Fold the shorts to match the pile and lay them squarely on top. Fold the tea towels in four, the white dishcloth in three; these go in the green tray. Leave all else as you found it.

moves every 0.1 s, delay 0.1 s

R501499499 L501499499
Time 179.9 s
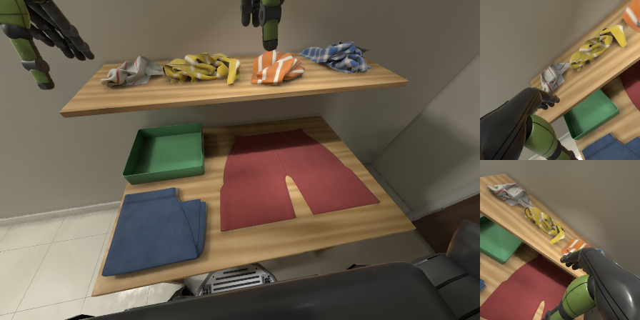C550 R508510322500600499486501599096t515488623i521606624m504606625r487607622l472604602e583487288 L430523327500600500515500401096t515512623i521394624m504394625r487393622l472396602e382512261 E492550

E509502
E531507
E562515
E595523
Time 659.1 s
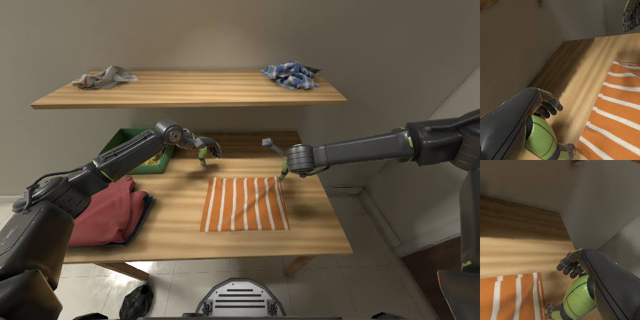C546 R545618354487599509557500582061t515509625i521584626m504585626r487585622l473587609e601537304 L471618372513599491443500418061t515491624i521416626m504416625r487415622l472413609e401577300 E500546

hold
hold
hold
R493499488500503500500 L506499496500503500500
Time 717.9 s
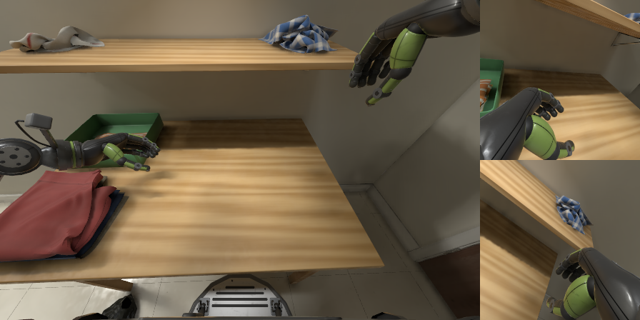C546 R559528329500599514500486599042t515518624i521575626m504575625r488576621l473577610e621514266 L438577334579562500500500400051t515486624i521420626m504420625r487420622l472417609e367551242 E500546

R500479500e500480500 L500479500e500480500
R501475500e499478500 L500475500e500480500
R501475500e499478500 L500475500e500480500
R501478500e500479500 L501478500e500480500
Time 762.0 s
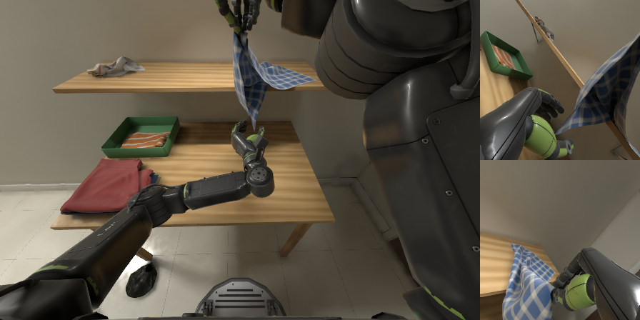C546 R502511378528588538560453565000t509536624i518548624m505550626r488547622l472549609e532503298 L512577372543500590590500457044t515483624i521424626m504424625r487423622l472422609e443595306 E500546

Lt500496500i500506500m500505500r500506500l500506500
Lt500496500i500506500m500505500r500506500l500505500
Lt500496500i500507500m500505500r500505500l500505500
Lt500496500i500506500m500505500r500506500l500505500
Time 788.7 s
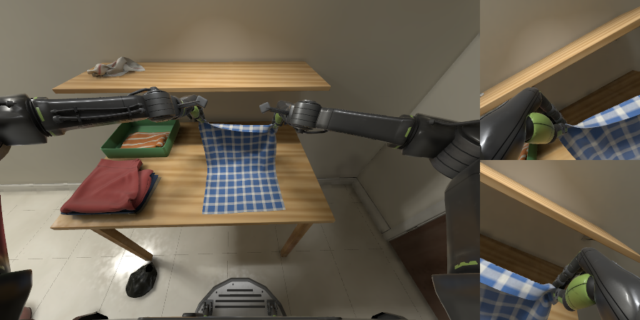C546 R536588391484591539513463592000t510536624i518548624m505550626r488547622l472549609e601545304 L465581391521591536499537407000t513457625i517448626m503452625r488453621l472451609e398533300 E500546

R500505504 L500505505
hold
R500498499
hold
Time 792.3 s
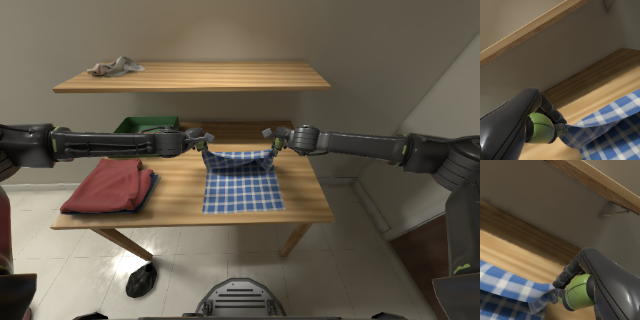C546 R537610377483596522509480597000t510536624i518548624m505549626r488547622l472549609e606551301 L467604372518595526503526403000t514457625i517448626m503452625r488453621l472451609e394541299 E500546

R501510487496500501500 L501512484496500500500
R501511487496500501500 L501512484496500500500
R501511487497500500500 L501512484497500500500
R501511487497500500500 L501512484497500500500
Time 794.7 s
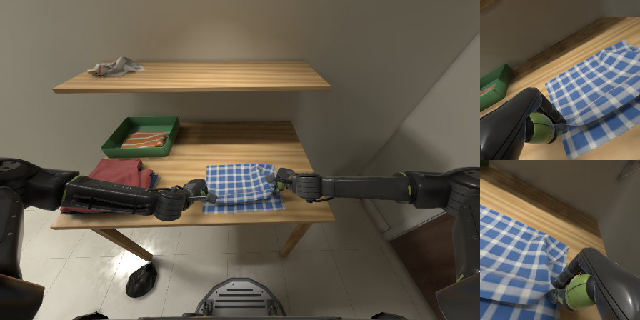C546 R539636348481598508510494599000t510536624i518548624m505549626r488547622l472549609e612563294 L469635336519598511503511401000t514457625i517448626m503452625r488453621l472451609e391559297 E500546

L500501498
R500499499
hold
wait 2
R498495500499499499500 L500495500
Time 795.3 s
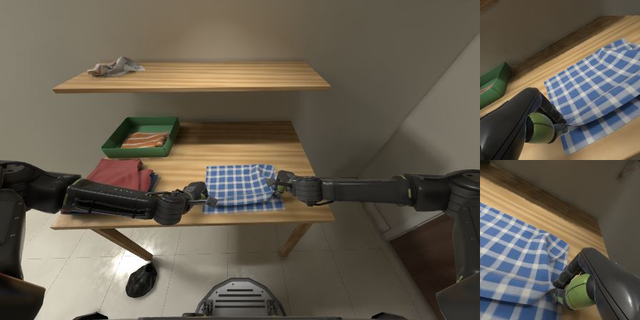C546 R539637347481598507510494599000t510536624i518548624m505549626r488547622l472549609e613563294 L469636336519598511503511401000t514457625i517448626m503452625r488453621l472451609e391559297 E500546

R496491500499498499500 L499491500499500500500
R495489500500498498500 L498489500
R494488500500498498500 L498488500
R494486500500498498500 L498486501499500500500
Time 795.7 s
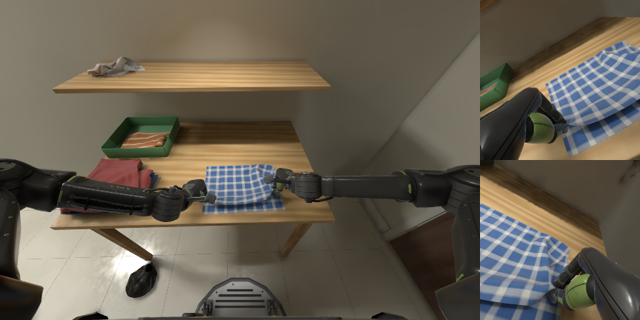C546 R537633347484598506507495600000t510536624i518548624m505549626r488547622l472549609e611561295 L468632336519598510503510401000t514457625i517448626m503452625r488453621l472451609e390557296 E500546

R494486500500498498500 L498485501e497486499
R494486500499498498500 L498485501
R494486500499498498500 L498486501499500500500
R494486500500498498500 L498487501
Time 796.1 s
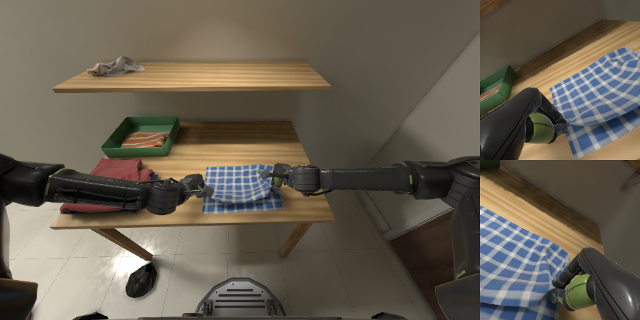C546 R534627348486599505504496600000t510536624i518548624m505549626r488547622l472549609e610557297 L467626337519598509503508400000t514457625i517448626m503452625r488453621l472451609e389551295 E500546

R494487499500498498500 L498487501
R495489499499499498500 L498488500499500501500
R496490500499499498500 L499490500
R498493500500499499500 L499494500
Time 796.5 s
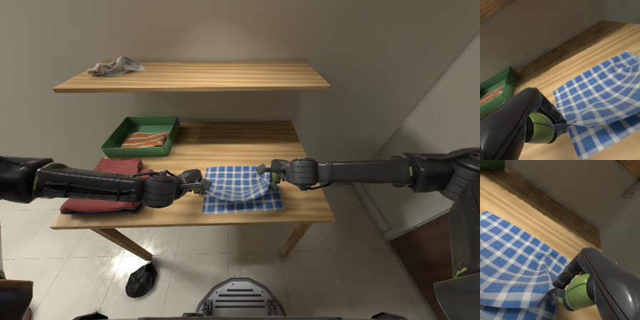C546 R532622348489599504501497600000t510536624i518548624m505549626r488547622l472549609e608554299 L466621337518598508503507400000t514457625i517448626m503452625r488453621l472451609e388548294 E500546

hold
hold
L501499499
hold
hold
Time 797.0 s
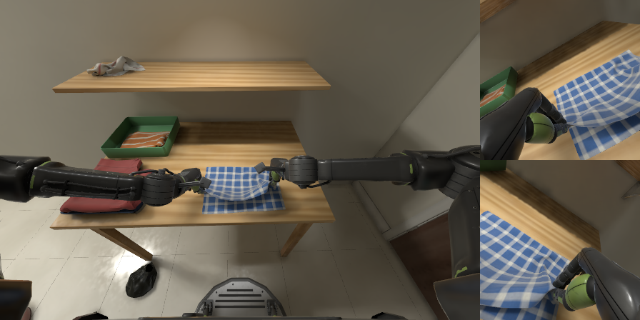C546 R532622348490599504501497600000t510536624i518548624m505549626r488547622l472549609e608554299 L466621338518598508503507400000t514457625i517448626m503452625r488453621l472451609e388548294 E500546

R501498505501499500500 L500497507501500500500
R503497511502497500500 L500495515502500500500
R504496514502497500500 L500494518502500500500
R503495514502497500500 L500493518502500500500e504494504
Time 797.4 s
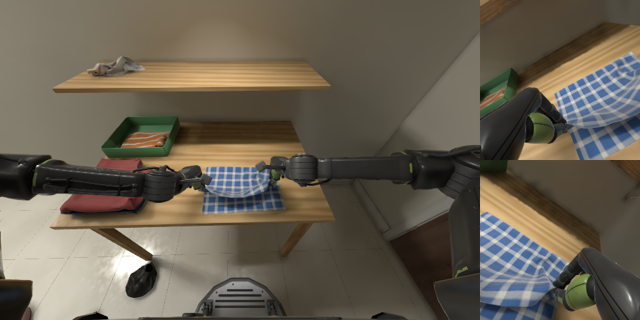C546 R533621351489599505498495600000t510536624i518548624m505549626r488547622l472549609e608553299 L466620342518598509503509400000t514457625i517448626m503452625r488453621l472451609e389547294 E500546

R503494514503497501500 L499492518502500500500e503494503
R503494514503496501500 L499491518503500500500e503494503
R502493514503496500500 L500491518503500500500
R502491515503497500500 L500489519503500500500
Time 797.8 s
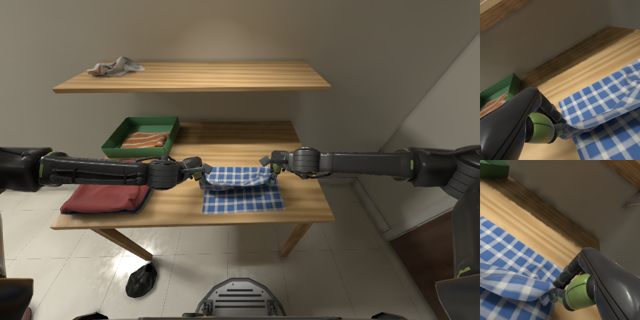C546 R534620358489599508493491599000t510536624i518548624m505549626r488547622l472549609e609552299 L466617351518597513503512401000t514457625i517448626m503452625r488453621l472451609e390545296 E500546

R501490515503497500500 L499488519503500500500
R500487515503497500500 L499486519504500500500
R500484515503497501500 L499484519505500500500
R500482515504497501500 L499482519505500500500
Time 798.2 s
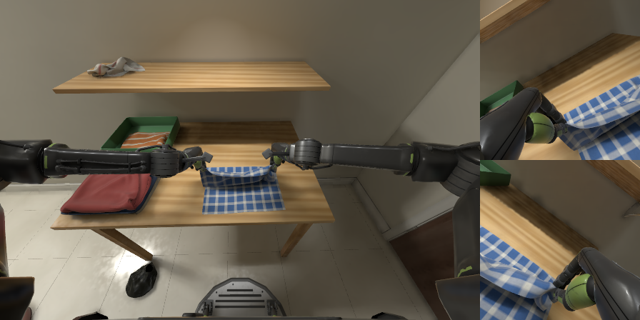C546 R534615365488599511488487598000t510536624i518548624m505549626r488547622l472549609e608550299 L466612360518597517503517402000t514457625i517448626m503452625r488453621l472451609e391544297 E500546

R500480515504497500500 L500480519504500500500e505490503
R500479515503497500500e497488502 L500480519504500500500e505489503
R500480515503496501500 L499480519505500500500
R500482516504497501500 L499480519505500500500
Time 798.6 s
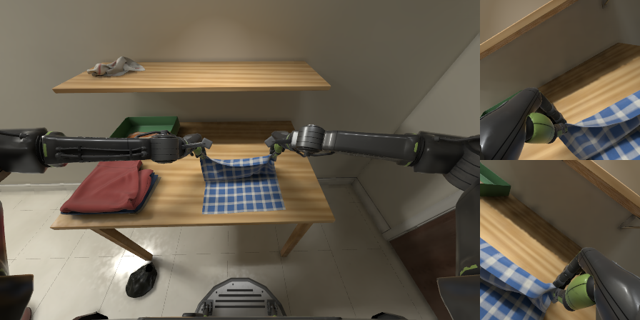C546 R534606373487598516483482597000t510536624i518548624m505549626r488547622l472549609e607545300 L465603369518595524502523403000t514457625i517448626m503452625r488453621l472451609e393540298 E500546

R500484518504497501500 L499482519504500500500
R500484519504497501500 L499483519504500500500
R499486519504497501500 L499484519505500500500
R499488519504497501500 L499484519505500500500e506495504
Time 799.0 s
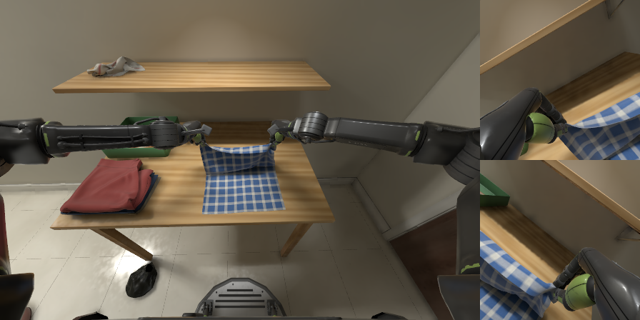C546 R534600381484597520479477595000t510536624i518548624m505549626r488547622l472549609e605544301 L465596378518594529502529404000t514457625i517448626m503452625r488453621l472451609e395538299 E500546

R500489520504497501500 L499487518504500500500e507495505
R500492519504497501500 L499490516504500500500e506499505
R500496518504497501500 L499495514504499500500e507502506
R499500517503497500500 L499499513
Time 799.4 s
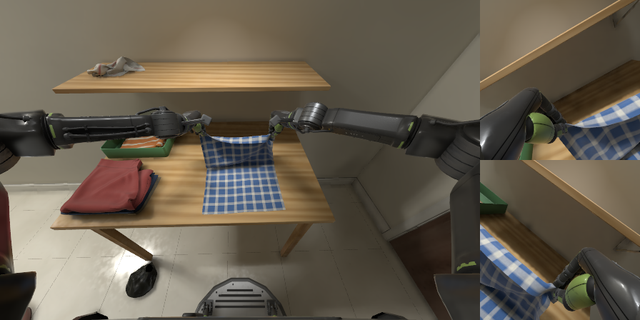C546 R534597391482595525475471592000t510536624i518548624m505549626r488547622l472549609e602544303 L464591387518592535502535407000t514457625i517448626m503452625r488453621l472451609e397537301 E500546

R499501517502498500500 L499500512502500500500
R500502516501498501500 L499500510
R500502509 L500500505
R500500502501500500500
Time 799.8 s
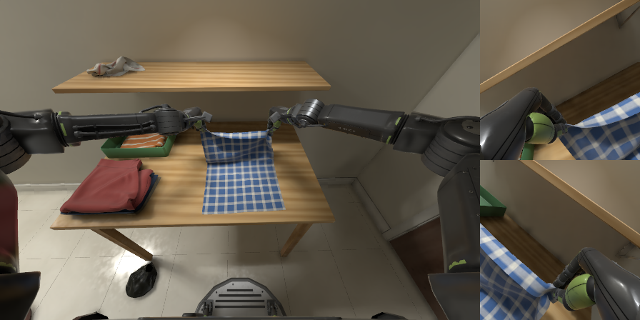C546 R534598398480595526471469591000t510536624i518548624m505549626r488547622l472549609e598544306 L464592392518591537503537407000t514457625i517448626m503452625r488453621l472451609e399538302 E500546

hold
L500498498
hold
hold
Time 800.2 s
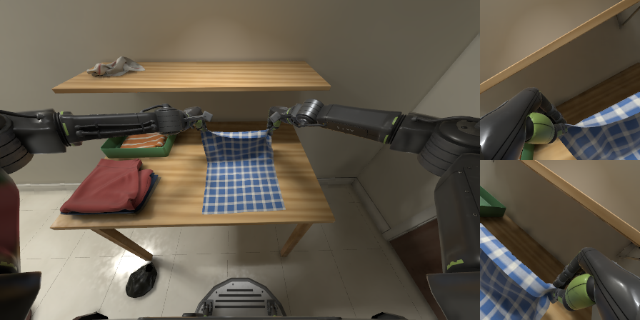C546 R534598398481594527471469591000t510536624i518548624m505549626r488547622l472549609e598544306 L464591392518591537503537407000t514457625i517448626m503452625r488453621l472451609e399538302 E500546

R500499498
L499499499
R500499498
hold
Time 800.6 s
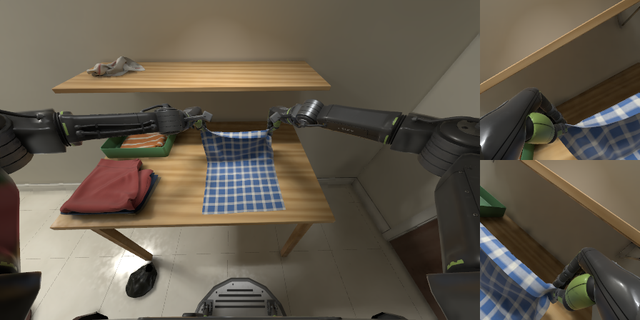C546 R534598398481594527472469591000t510536624i518548624m505549626r488547622l472549609e598544306 L464591392518591537503537407000t514457625i517448626m503452625r488453621l472451609e399538302 E500546

hold
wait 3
R499501493499499499500 L500500493
R498503487498498499500 L500503486499500500500
R498504484498498498500 L500504483498500500500
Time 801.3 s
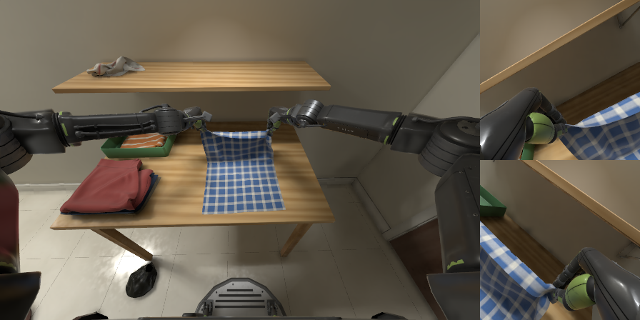C546 R533599396481595525470470591000t510536624i518548624m505549626r488547622l472549609e599544305 L464592390518591537503537407000t514457625i517448626m503452625r488453621l472451609e398538301 E500546

R499505483499498498500 L500505483498500500500
R499506484499498498500 L500506483498500500500
R499507484498498498500 L500507483497500500500
R499508483497498498500 L500508483497500500500e498499498
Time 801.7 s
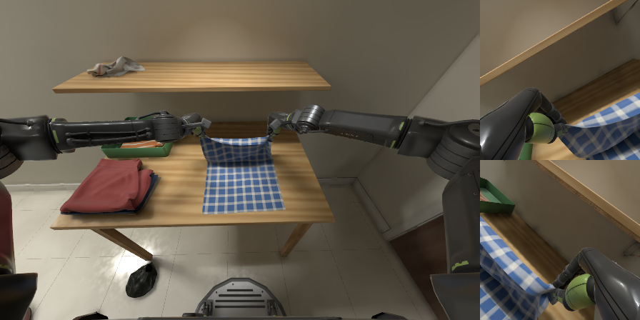C546 R533601390483596523467473590000t510536624i518548624m505549626r488547622l472549609e602545303 L464595383518592534503534406000t514457625i517448626m503452625r488453621l472451609e395539299 E500546

R499508483498498498500 L500509483497500500500
R499509482498497498500 L500509482
R500511482498497498500 L500511481498500500500
R500512483498498497500 L501513482497500500500
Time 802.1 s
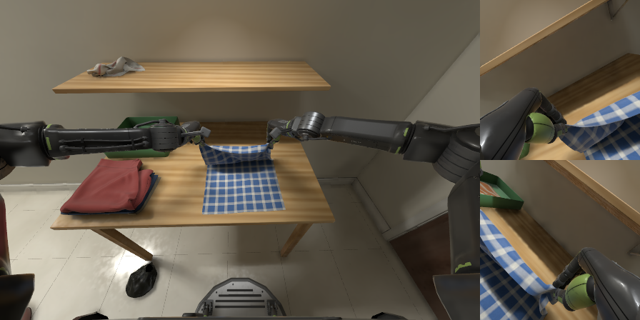C546 R533606382485597519463477590000t510536624i517548624m505549626r488547622l472549609e605546302 L464600375518593531503531405000t514457625i517448626m503452625r488453621l472451609e393541297 E500546

R500513483498497497500 L501514483497500500500
R500513483498497497500 L501515483497500500500
R500513483499497497500 L501516482497501500500
R500512484499497498500e502502498 L501515483497501500500e500505500
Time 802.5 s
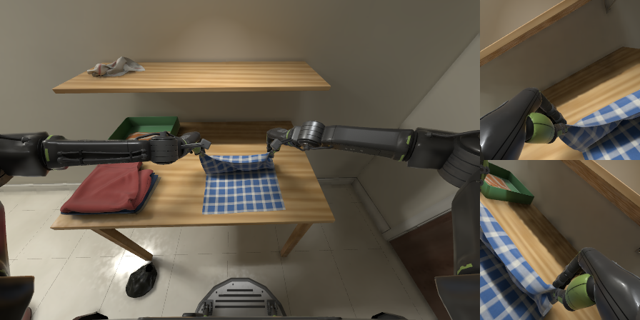C546 R533612375489598516458481589000t510536624i517548624m505549626r488547622l472549609e606548300 L464607368518595526503526404000t514457625i517448626m503452625r488453621l472451609e391544296 E500546

R500512484499497497500e503501498 L501514483498500500500e500503500
R500512484498497497500e501503499 L501513484498500500500e498506499
R500511485498498498500e500503500 L501513485497500500500e498508499
R500511486499498498500 L501513485e500508500
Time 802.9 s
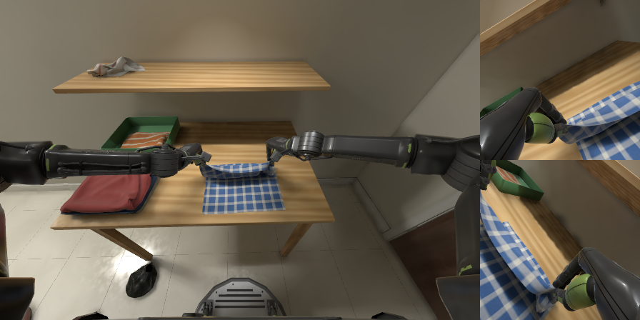C546 R533618368492599513453485587000t510536624i517548624m505549626r488547622l472549609e607548300 L465613361519596523503523403000t514457625i517448626m503452625r488453621l472451609e390547296 E500546

R501510487499497497500 L501511486498500500500
R501510488 L501511486
R500509488499498498500 L501511487498500500500
R500509488499498498500 L501510488498500500500
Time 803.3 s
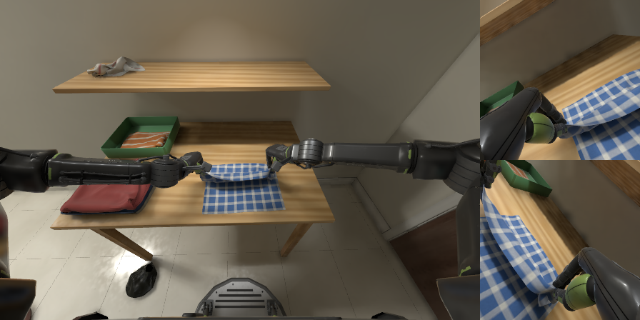C546 R533623363495599512450487586000t510536624i517548624m505549626r488547622l472549609e608550299 L465619355519596520503520402000t514457625i517448626m503452625r488453621l472451609e390550295 E500546

R501508490499498498500 L501509489498500500500
R501505494 L500505493
R500501497 L500501497
hold
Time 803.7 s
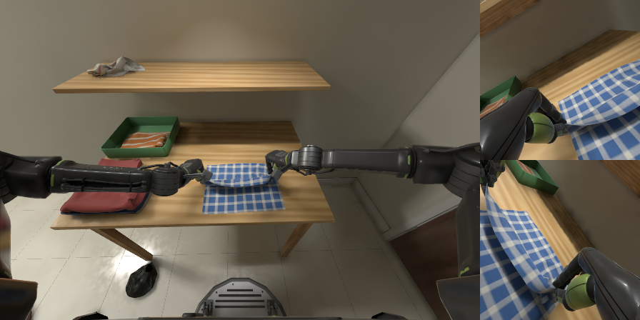C546 R533626360497599511448490585000t510536624i517548625m505549626r488547622l472549609e609551298 L465622351519597518503518402000t514457625i517448626m503452625r488453621l472451609e389551295 E500546

hold
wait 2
R500498500
hold
hold
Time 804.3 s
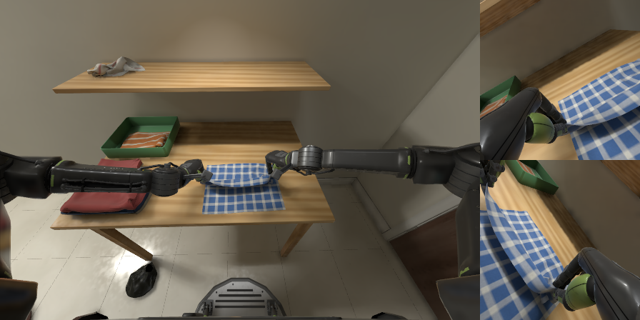C546 R533626360497599510448490585000t510536624i517548625m505549626r488547622l472549609e609551298 L465622351519597518503518402000t514457625i517448626m503452625r488453621l472451609e390551295 E500546

hold
R500501496 L500502495
R501504493500501500500 L501504491499500500500
R501505491499502500500 L501505489
R501505491499502500500 L501506489499499500500
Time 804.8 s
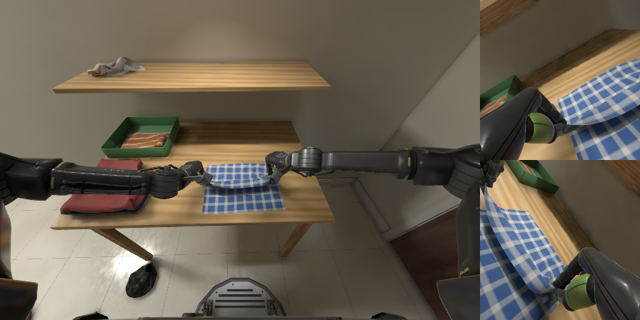C546 R534627358497599510449490585000t510536624i517548624m505549626r488547622l472549609e609553298 L466624349519597517503517401000t514457625i517448626m503452625r488453621l472451609e389553295 E500546

R501506490499502500500 L501507489498499500500e502501502
R501506490499502501500 L502508488
R501507490499502501500 L502508488499500500500
R501508489498502500500 L501510487498499500500
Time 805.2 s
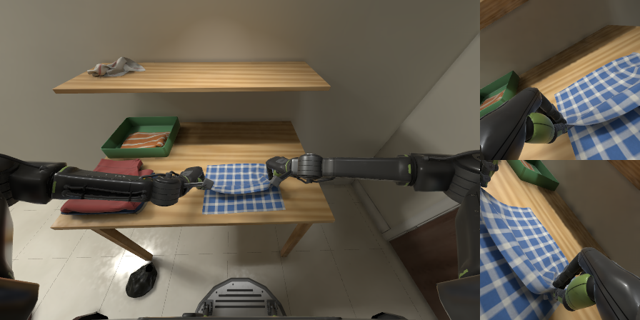C546 R534630354497600509452491587000t510536624i517548624m505549626r488547622l472549609e611556296 L466628344519597515503515401000t514457625i517448626m503452625r488453621l472451609e390555295 E500546

R501508489498502500500 L501509487498499500500
R502509488498502501500 L502510487
R502509488499503502500 L502510487499500501500
R502508489499504502500 L502510488498499501500
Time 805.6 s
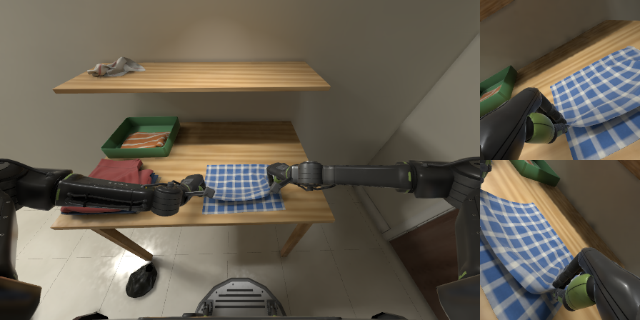C546 R534634349496600506455493589000t510536624i517548624m505549626r488547622l472549609e612559295 L467633339518597513504513401000t514457625i517448626m503452625r488453621l472451609e390558295 E500546

R503508490499505503500 L502510489
R503507491499505503500 L501509489499499500500e504504503
R503507491499504502500 L501509490e504504503
R502507491499503502500 L501508491499500501500e503506502
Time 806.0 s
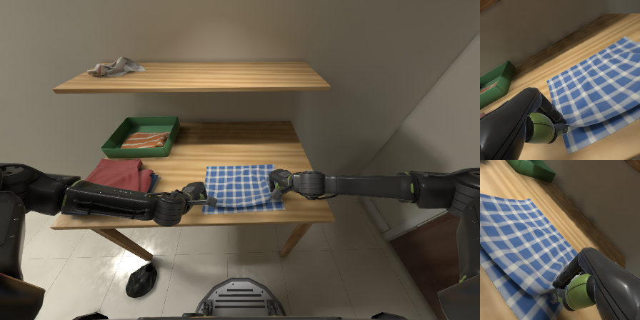C546 R535638345492600505462493592000t510536624i517548624m505549626r488547622l472549609e614563292 L468637334518598511506511401000t514457625i517448626m503452625r488453621l472451609e391561296 E500546

R502507491499503503500 L501508491
R502505493499503502500 L501507493499499500500
R501503496499502501500 L501504495
hold
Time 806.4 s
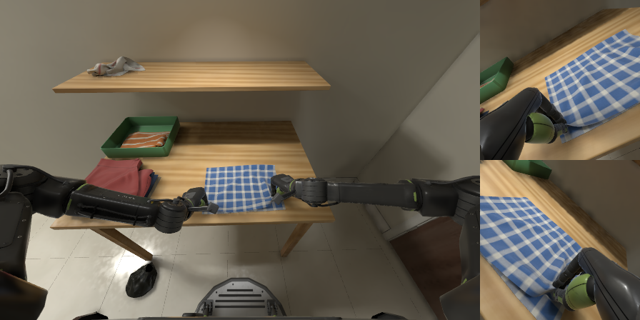C546 R536641342490599504466493594000t510536624i517548624m505549626r488547622l472549609e615565290 L468641331517598510507509401000t514457625i517448626m503452625r488453621l472451609e392563297 E500546

R500499499
hold
hold
R500500498t507523492i502488495m500494496r500502500l500502501 L500500498t504479491i503516494m501504498r499498501l500499500
R501501497t506507497i503502500m499508499r499509501l497511502 L500500497t502496498i503503499m500491501r498487503l497488503
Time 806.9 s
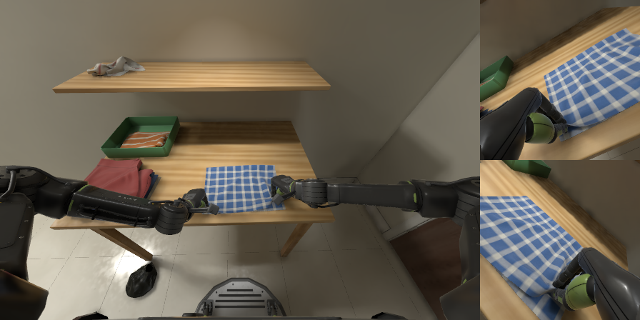C546 R536641342489599503466493594000t510536624i518548624m505549626r488548622l472549609e615565290 L468641331517598510507509401000t515457625i519448626m503452625r488453621l472451609e392563297 E500546

R501502496t505485501i503524503m499529502r499525502l498527502 L500501496t500521500i501481501m500476501r498470502l497474502
R501502495t505473501i502534501m500531502r499534500l501534499 Lt498532500i499470501m500463502r499469501l501467500
R501501495t502471501i501531500m500521500r500526499 L500501497t500534499i499468498m501474499r501481499
R501501496t501484499i501517498m500512497r501513498 L500500496t500519499i500482498m501486498r502491498l502487498
